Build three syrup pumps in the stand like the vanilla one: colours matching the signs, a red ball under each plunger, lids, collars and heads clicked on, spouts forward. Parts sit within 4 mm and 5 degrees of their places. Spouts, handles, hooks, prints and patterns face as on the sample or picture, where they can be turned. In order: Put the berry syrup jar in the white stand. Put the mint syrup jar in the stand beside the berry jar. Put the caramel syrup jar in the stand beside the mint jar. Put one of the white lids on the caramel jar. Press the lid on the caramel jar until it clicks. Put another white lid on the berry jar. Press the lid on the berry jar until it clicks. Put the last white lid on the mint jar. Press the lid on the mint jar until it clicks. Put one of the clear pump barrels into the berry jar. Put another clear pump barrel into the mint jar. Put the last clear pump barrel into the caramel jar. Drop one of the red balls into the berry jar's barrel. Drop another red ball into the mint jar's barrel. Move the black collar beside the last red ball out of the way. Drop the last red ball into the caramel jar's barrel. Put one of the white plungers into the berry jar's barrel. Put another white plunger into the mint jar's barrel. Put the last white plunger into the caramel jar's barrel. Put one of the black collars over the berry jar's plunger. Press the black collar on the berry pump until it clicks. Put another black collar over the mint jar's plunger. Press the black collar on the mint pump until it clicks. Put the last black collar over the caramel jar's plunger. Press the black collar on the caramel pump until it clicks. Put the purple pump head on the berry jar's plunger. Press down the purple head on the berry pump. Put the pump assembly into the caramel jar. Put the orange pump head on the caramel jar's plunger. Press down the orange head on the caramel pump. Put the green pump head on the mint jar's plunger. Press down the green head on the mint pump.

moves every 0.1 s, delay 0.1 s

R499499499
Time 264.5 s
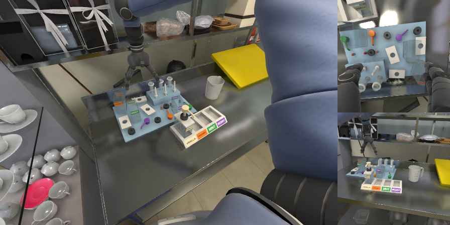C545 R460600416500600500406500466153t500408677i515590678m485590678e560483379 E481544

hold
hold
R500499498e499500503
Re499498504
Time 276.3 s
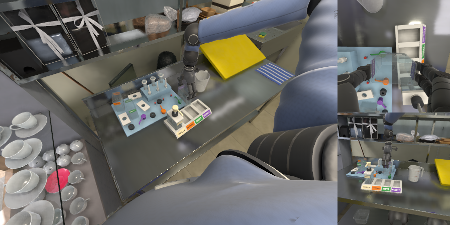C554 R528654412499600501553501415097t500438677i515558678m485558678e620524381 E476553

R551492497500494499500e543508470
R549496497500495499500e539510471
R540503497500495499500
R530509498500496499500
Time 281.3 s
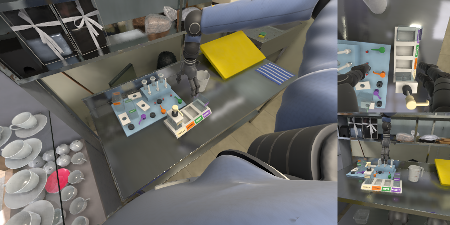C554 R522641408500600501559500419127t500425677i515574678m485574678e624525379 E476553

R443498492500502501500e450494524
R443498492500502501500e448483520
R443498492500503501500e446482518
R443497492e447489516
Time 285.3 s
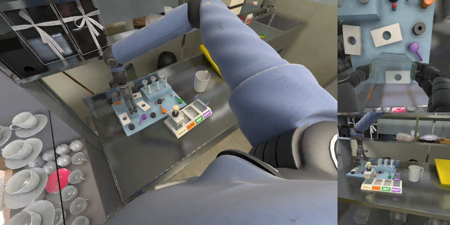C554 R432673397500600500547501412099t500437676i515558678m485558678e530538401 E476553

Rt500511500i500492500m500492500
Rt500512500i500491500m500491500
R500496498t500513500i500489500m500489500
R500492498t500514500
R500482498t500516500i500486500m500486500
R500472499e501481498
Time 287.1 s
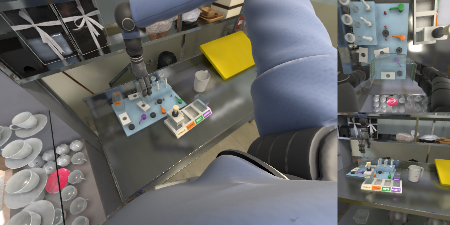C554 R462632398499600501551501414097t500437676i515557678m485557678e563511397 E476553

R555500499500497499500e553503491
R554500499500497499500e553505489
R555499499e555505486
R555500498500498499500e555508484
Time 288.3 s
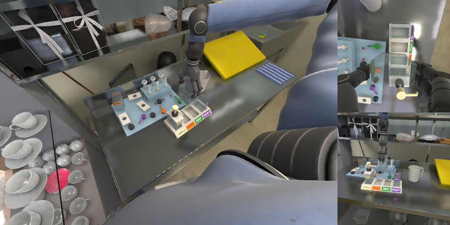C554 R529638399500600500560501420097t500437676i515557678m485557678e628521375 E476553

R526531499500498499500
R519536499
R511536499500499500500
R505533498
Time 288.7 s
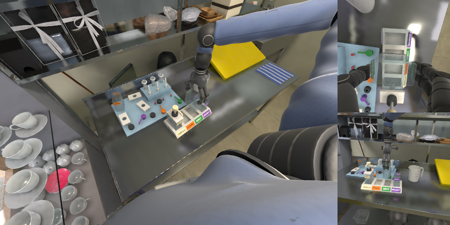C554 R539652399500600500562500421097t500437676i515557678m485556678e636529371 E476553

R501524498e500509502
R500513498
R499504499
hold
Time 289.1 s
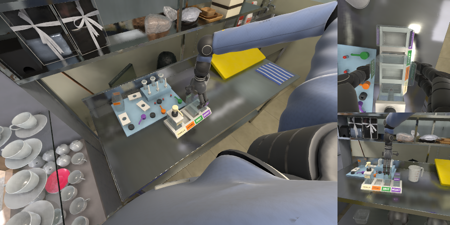C554 R540662399500600500562500422097t500437676i515557678m485556678e636533372 E476553

hold
hold
R499499499
hold
hold
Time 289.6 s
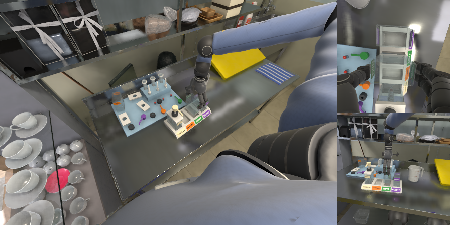C554 R540662399500600500562500422097t500437676i515557678m485556678e636533372 E476553

hold
R500502499t500518500m500487499
R500506499
R500510499
R500511499
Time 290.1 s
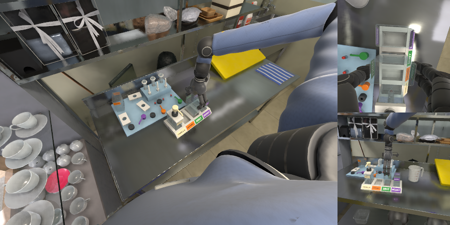C554 R540664399500600500562500422097t500437676i515557678m485557678e635534373 E476553

R500511499
R500510499e501513500
R500511499e502514500
R500511498e501516500
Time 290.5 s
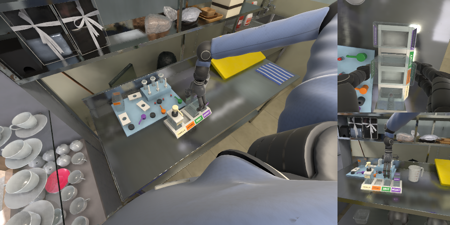C554 R541669399500600500562500422097t500438676i515557678m485557678e635537373 E476553

R499509499
R499508498
R499503499
hold
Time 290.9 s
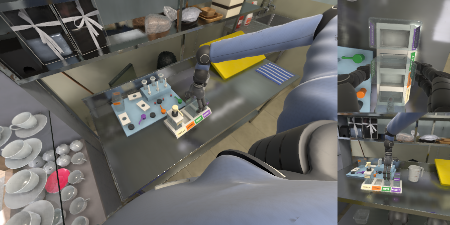C554 R541674399500600500562500422097t500438676i515557678m485557678e635541374 E476553

hold
Rt500513501i500490500m500490500
Rt500505500i500497500m500497500
R500498499t500499500i500501500m500501500
R499496499t500498500i500502500m500502500
R499490498t500497500i500503500m500503500
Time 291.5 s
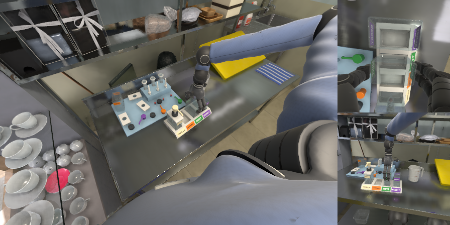C554 R541674399500600500562500422100t500436676i515558678m485558678e635541374 E476553

R499483498t500496500i500504500m500504500
R499469498t500490500i500512500m500512500
R497458499t500490500i500514500m500514500e505485494
R494451499e503480495
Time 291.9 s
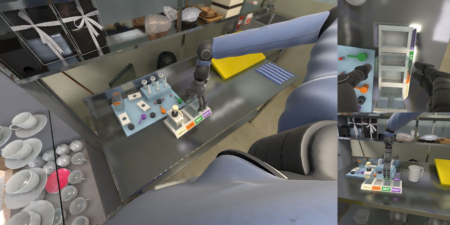C554 R540665399500600500562500422115t500429677i515566678m485566678e636539372 E476553

R489450500
R483454500
R477460501
R471468502500501499500e476478514
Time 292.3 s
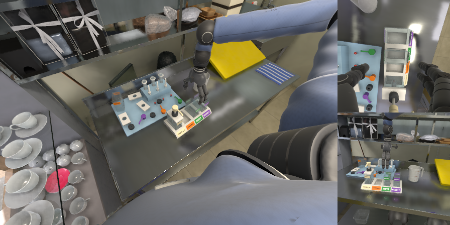C554 R536646400500600500562501422127t500424677i515574678m485574678e636531372 E476553

R465473503500503499500e468469517
R459479503500504500500e464471518
R454485503500504500500e462480520
R450492504500504500500e456490523
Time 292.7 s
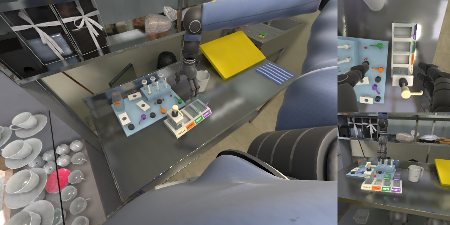C554 R521636402500600501559500419127t500424676i515574678m485574678e623520378 E476553

R447498505500505500500e453495524
R445502505500505501500e450499523
R444503504500505501500e450499521
R445504504500505501500e449501519
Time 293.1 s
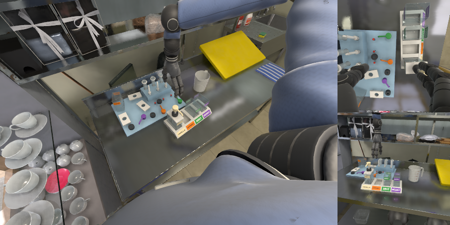C554 R499636404501600500553500415127t500424676i515574678m485574678e602515388 E476553

R445504505500505501500e449503517
R444504505501505501500
R444504505501505501500
R445504504500505500500
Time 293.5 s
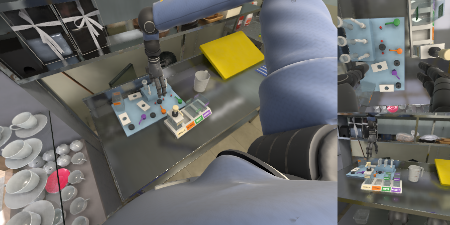C554 R476639406500600500546500411127t500424676i515574678m485574678e580515395 E476553

R445504505500505500500e448507509
R445504505501505501500e448506506
R444503505501505501500e449506504
R445503504501505501500e449510503
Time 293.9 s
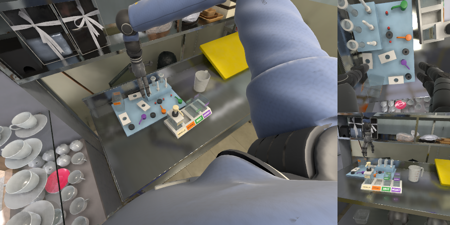C554 R453641409501600500540499408127t500424676i515574678m485574678e557517399 E476553

R445504504501505501500e448510501
R445505505501505501500
R445505505501505500500
R445508505501505500500
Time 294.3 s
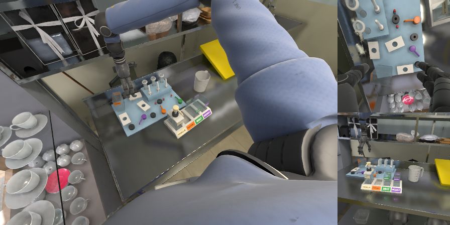C554 R430643411500600500533500406127t500424676i515574678m485574678e535520399 E476553

R446510505501505501500
R452515504501504501500
R461519503501503501500
R474524502e470519494
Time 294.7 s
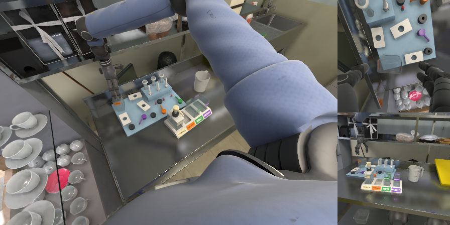C554 R410649413501600500526499404127t500424676i515574678m485574678e514527396 E476553

R486526501
R496520500
R500513499
R501505499
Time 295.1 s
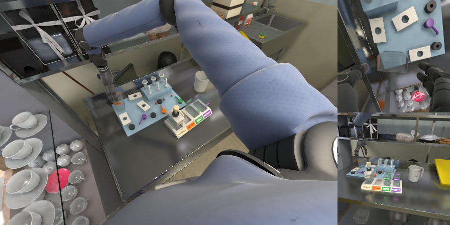C554 R404659414500600500526500403127t500424676i515574678m485574678e505533394 E476553

hold
hold
R499499498
hold
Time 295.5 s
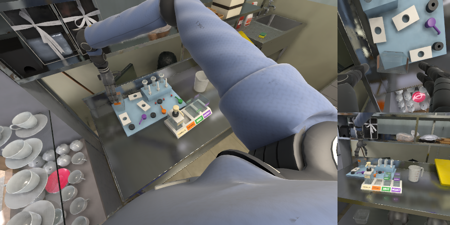C554 R404660414500600500526500403127t500424676i515574678m485574678e505534394 E476553

hold
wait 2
R499507499t500506500i500496500m500496500
R498516500500501500500m500495500
R498524500i500495500
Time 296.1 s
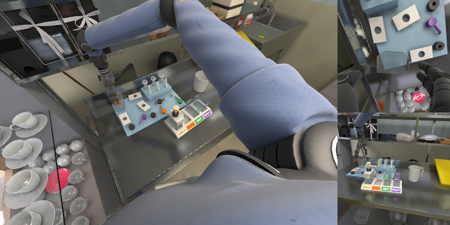C554 R404662414500600500526500403123t500427676i515572678m485572678e505535395 E476553

R499525500i500495500m500495500
R500521500t500502500i500495500m500495500
R500515499i500495500m500495500
R500507498t500503500i500495500m500495500
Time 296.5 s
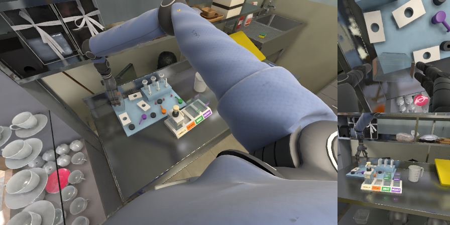C554 R404672415500600500525500403114t500430676i515566678m485566678e503542394 E476553

R499503498t500503500i500495500m500495500
R499501498t500504500i500495500m500495500
Rt500504500i500495500m500495500
Rt500504500i500495500m500495500
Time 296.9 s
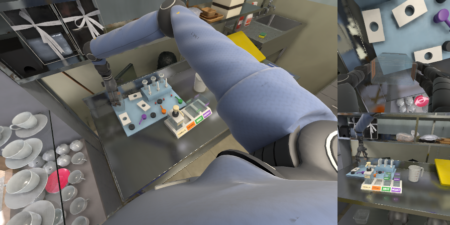C554 R404674414500600500525500403104t500434676i515561678m485561678e503544394 E476553

R500499499t500504500i500495500m500495500
Rt500501500i500495500m500499500
Rt500503500i500498500m500498500
Rt500507501i500495500m500495500
Rt500511501i500493500m500492500
Rt500512500i500491500m500490500
R500496498t500514500i500489500m500489500
R500492498
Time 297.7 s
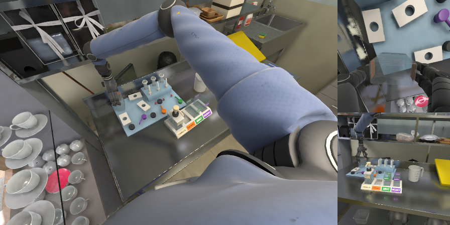C554 R404674415500600500525500403098t500437677i515558678m485558678e503544394 E476553

R502482498t500516500i500486500m500486500
R507473497
R518464494e518476504
R530462491500499499500
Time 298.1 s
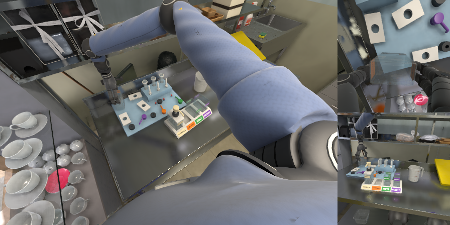C554 R405668414500600500525500403097t500438677i515557678m485557678e506540395 E476553

R540463489500497500500
R545468487499496500500
R549472487499496499500
R549474487499496499500
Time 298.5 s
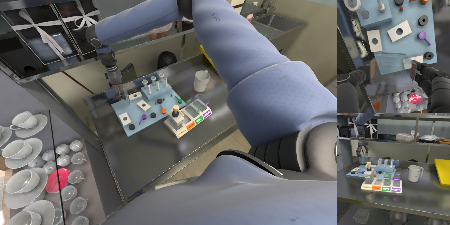C554 R420653411499600501528501404097t500438677i515557678m485557678e523528398 E476553

R549475486499495499500e548481502
R550475486500495499500e549481500
R550475486500495499500e549483498
R550475486499496499500e550483496
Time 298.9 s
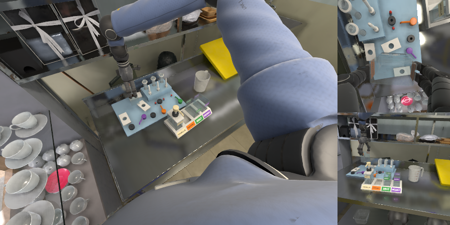C554 R441643406499600501534501406097t500438677i515557678m485557678e544520399 E476553

R550474486499496499500e546469490
R550475486499495499500e545469488
R549474486499495499500e548476487
R549475486499496499500e551487488
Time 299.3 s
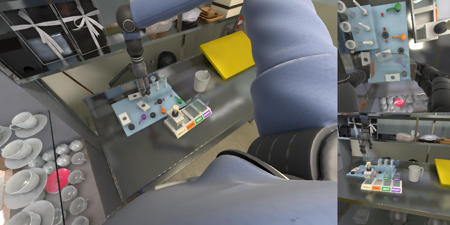C554 R462633401499600501540501408097t500438677i515557678m485557678e564508396 E476553

R550475487499496499500e553489486
R550475487500495499500e553490484
R550475487500495499500e552492481
R549476486499496499500e552495480
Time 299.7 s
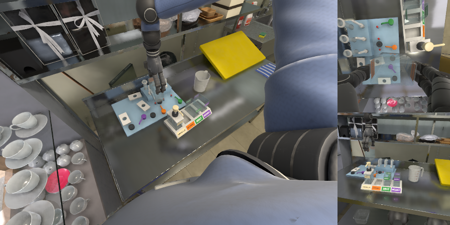C554 R482623396499600501546501411097t500438677i515557678m485557678e586503390 E476553

R546480487499496499500e549498480
R543485488500496499500e545502481
R539494489500496499500e539507483
R536501490499497499500e536510485
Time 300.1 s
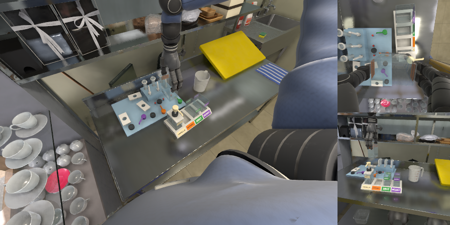C554 R501616391499600501551501414097t500438677i515557678m485557678e606501382 E476553

R532511491499497499500e531514488
R528518492500497499500
R524527493500497499500
R520534493500497499500
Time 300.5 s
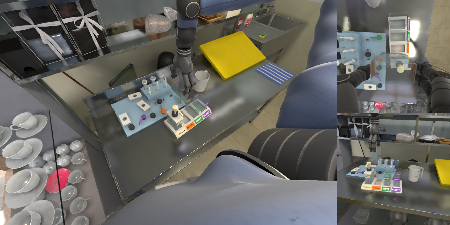C554 R515620388500600500555500417097t500438677i515557678m485557678e619506377 E476553

R516543494500496500500e513527500
R512549496500496500500e508528503
R509553496500497500500e502529506
R506553497501497500500
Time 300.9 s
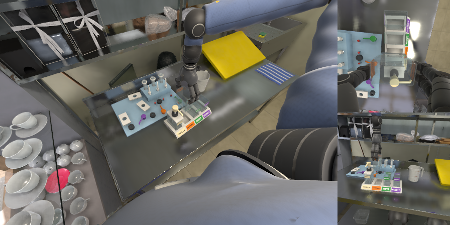C554 R522637387500600500560500420097t500438677i515557678m485557678e624516377 E476553

R502545498501498500500e501532507
R501538498
R500525498
R500514498
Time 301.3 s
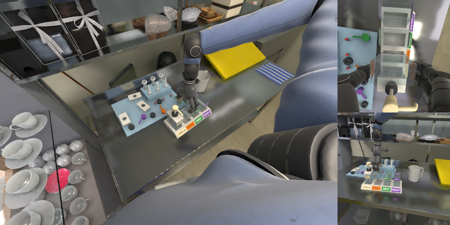C554 R524657386500600500562500422097t500438677i515557678m485557678e622528381 E476553

R499505498
R499501498
hold
hold
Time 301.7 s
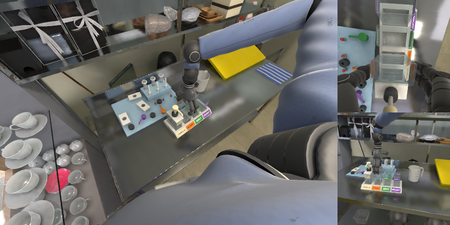C554 R524662386500600500562500422097t500438677i515557678m485557678e622530382 E476553

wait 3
R499503499t500517499
R499507499
R500510499m500486499
R500511500t500517500
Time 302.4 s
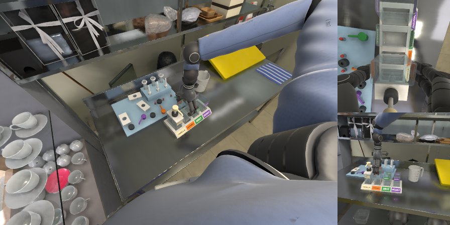C554 R524664386500600500562500422097t500438676i515557678m485557678e621531382 E476553

R500512499
R499511499e503514500
R499511499e503517500
R500511498e505516499
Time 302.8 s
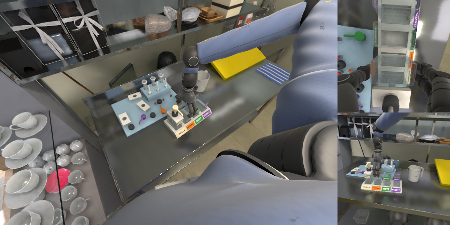C554 R524669386500600500562500422097t500438676i515557678m485557678e621535383 E476553

R499509499e504513499
R499508499e504508499
Re503504499
R499500498
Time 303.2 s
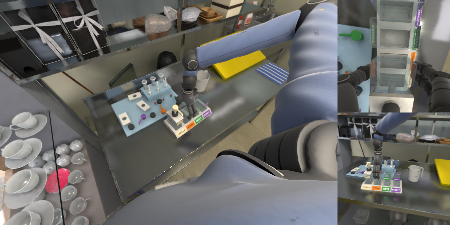C554 R524674386500600500562500422097t500438676i515557678m485557678e621540383 E476553

hold
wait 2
Rt500509500i500493500m500493500
Rt500501500i500500501m500500501
R500497499t500498500i500502500m500501500
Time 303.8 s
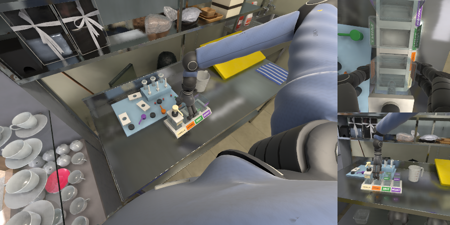C554 R524674386500600500562500422097t500438676i515557678m485557678e621540383 E476553

R500495499t500497500i500503500m500502500
R499490499t500496500i500503500m500503500
R499482498t500493500i500508500m500509500
R498468498i500509500m500509500
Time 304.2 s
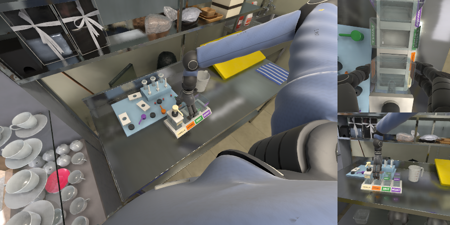C554 R524673386500600500562500422103t500434676i515560679m485560678e621540383 E476553

R498456498t500497500e509480492
R493448501e504475494
R488448503e499475497
R482453505e491477502
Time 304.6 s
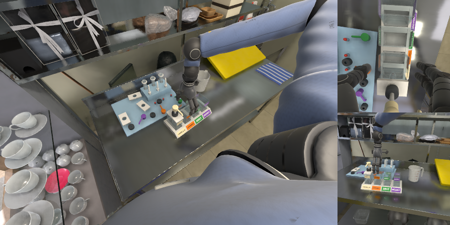C554 R524659386500600501562501421116t500429676i515568679m485568678e623531380 E476553

R477460507500499499500e484479506
R470466510e475478510
R464472512500498500500e467469510
R458479514e460470512
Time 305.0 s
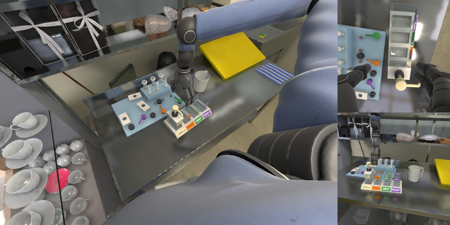C554 R514640390500600501563500422116t500430676i515569679m485568678e616522383 E476553

R454485516500498500500e457480515
R450492518500498500500e452492518
R447497519500497500500e450497518
R446501519e449499516
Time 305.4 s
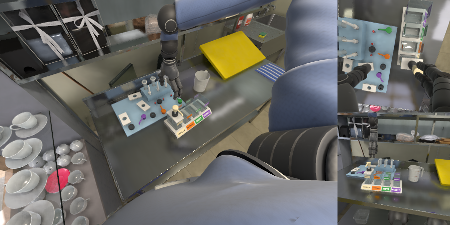C554 R496634397501600500565500424116t500430676i515569679m485568678e597512389 E476553

R447503518500498501500e450502514
R450506517501498501500
R453510516501498501500
R458517514501498501500
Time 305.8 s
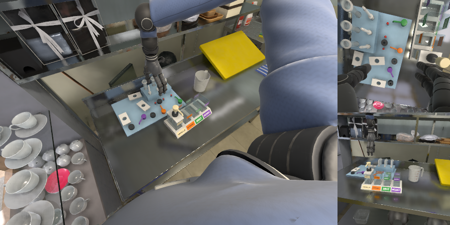C554 R474635405501600500567499426116t500430676i515569679m485568678e575511395 E476553

R462523513501498501500
R468530511501498500500
R473536510501498500500
R477543508501498501500e474535508
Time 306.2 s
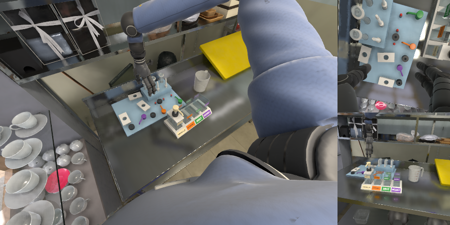C554 R458645411501600500570499428116t500430676i515569679m485568678e558517399 E476553

R482548506501498501500
R488552504501498501500
R491554502501498501500
R495550501
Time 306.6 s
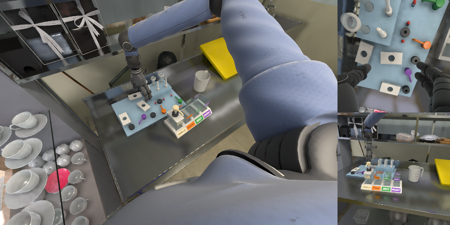C554 R450664414501600500572499430116t500430676i515569679m485568678e547531401 E476553

R498542500
R501529499
R501517498
R501507498
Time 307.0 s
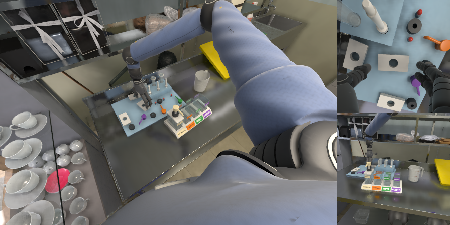C554 R449682415500600500572500431116t500430676i515569679m485568678e543543402 E476553

Re498500500
R500499499
hold
hold
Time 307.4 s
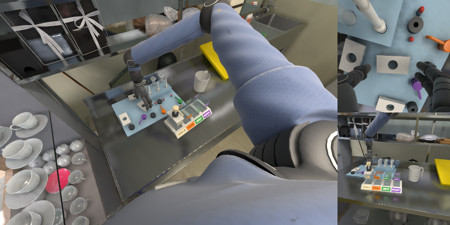C554 R449685415500600500572500431116t500430676i515569679m485568678e543544402 E476553

hold
hold
R499503499
R498509499
R498515499
